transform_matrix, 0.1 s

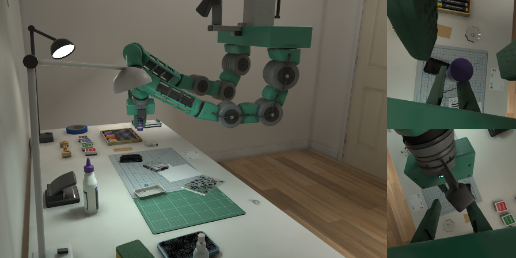R 560 40 987, 0 44 -90, 100 0 0, 48. L 557 60 896, 0 -44 -90, -100 0 0, 23. Base. Camera 731 1508 1298, -27 -93 -27, -96 27 2
right matrix: -0.002 1.000 0.002 0.560 0.900 0.001 0.436 0.040 0.436 0.002 -0.900 0.987; gripper: 0.048
left matrix: -0.004 -1.000 -0.003 0.557 -0.900 0.005 -0.436 0.060 0.436 0.001 -0.900 0.896; gripper: 0.023
base: 0.000 0.000 0.000

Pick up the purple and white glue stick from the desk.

right matrix: -0.002 1.000 0.002 0.560 0.900 0.000 0.436 0.038 0.436 0.003 -0.900 0.987
left matrix: -0.004 -1.000 -0.003 0.558 -0.900 0.005 -0.435 0.058 0.435 0.001 -0.900 0.896; gripper: 0.014
base: 0.005 -0.051 0.038
